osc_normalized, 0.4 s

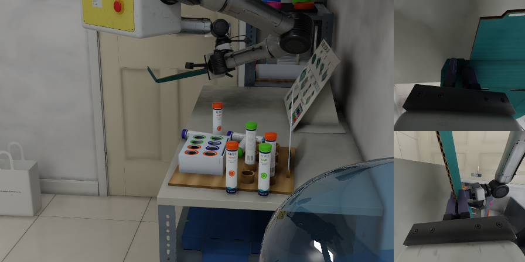R 401 30 1048, 50 80 -31, 5 34 94, 2. L 604 104 999, 1 -36 -93, -78 -59 22, 15. Base. Camera -1097 -1389 1528, 67 66 -34, 70 -71 0

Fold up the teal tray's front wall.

[0.000, 0.000, 0.000, 0.000, 0.000, 0.000, 1.00, 0.000, 0.001, 0.003, 0.002, 0.024, 0.055, 0.72, 0.000, 0.000, 0.000]
